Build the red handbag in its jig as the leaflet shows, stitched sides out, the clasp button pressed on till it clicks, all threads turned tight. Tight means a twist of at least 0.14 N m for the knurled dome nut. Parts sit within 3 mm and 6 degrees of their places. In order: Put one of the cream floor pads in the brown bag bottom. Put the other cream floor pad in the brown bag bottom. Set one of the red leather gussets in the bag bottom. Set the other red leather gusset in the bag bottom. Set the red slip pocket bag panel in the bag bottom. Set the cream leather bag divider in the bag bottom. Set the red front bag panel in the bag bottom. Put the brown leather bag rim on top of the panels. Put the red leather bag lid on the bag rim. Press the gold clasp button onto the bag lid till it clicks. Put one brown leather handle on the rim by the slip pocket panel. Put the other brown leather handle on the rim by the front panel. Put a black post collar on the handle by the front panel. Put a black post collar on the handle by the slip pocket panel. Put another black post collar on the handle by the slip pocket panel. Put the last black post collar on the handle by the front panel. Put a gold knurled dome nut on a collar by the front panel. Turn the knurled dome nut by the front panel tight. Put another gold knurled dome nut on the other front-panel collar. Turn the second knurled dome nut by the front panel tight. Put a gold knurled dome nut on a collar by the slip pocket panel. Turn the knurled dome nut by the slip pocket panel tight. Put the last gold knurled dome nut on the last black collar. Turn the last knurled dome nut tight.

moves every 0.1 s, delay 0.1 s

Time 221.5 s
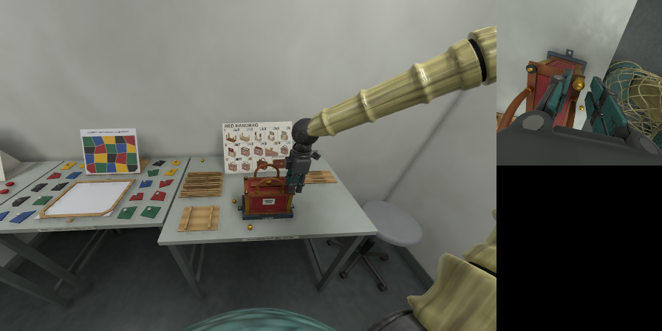C536 R544611372501600500507500400034e619485310

R496450498500471500500e525508481
R494447498500466500500e523510485
R488447496500462499500e522516494
R481450492499458499500e527533511
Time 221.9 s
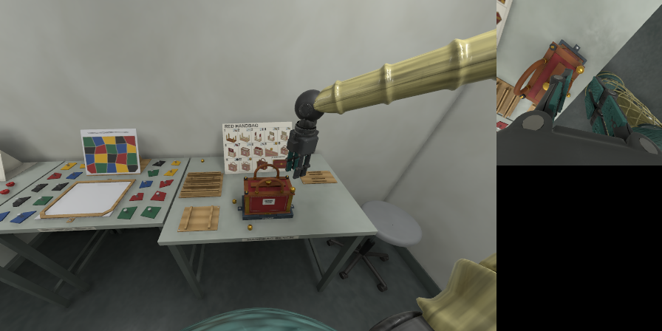C536 R542590372500600501549501413034e629488302

R474458490499457500500e524543527
R468469488499458500500e507528529
R465480486500464500500e490506522
R466490486500474500500e484495515
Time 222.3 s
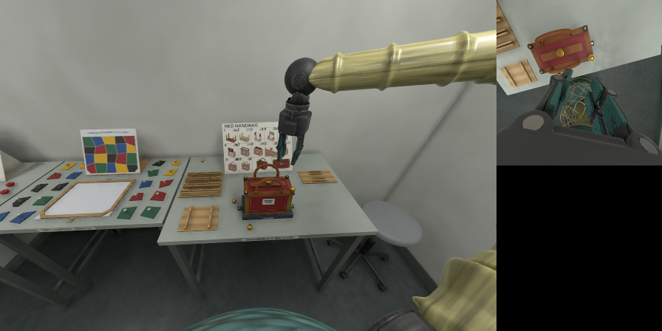C536 R530573367500600501590500457034e636501309

R471499488499481500500e485495513
R478503491499485500500e487496512
R477510491500481501500e486498515
R469519487500473501500e480500522
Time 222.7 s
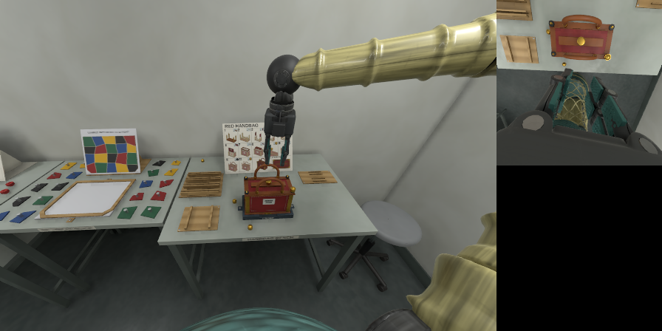C536 R519573362501600500599499485034e629498315

R464530485500466500500e477505528
R468539488500462500500e478511532
R477547491500461501500e479511529
R484552493499462501500
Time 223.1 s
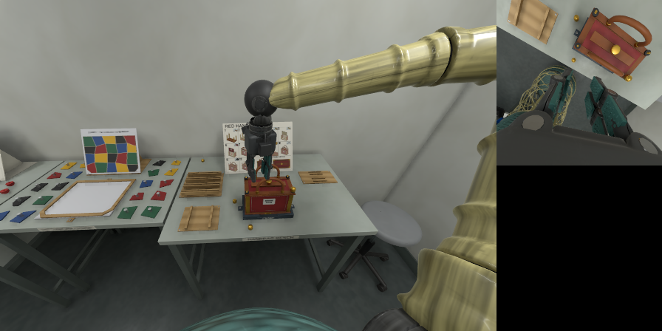C536 R505590357501600500590499543034e618500330

R488553494500464501500
R492554497500466501500e491527528
R497555498500467501500e493531528
R500556499500468500500e493531527
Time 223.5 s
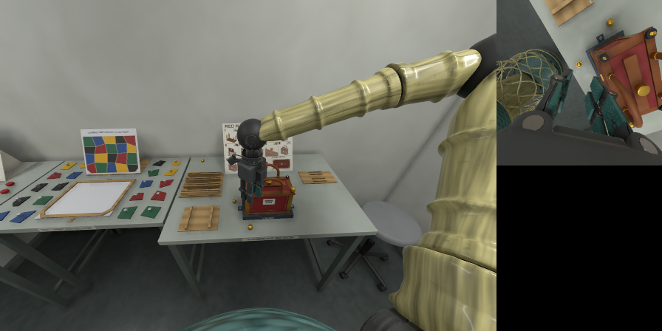C536 R501613355501600499557500582034e612511342

R500555500500469500500e492529525
R500555499500469501500e491528522
R500552499501470501500e491528521
R501546500501474500500e491527519
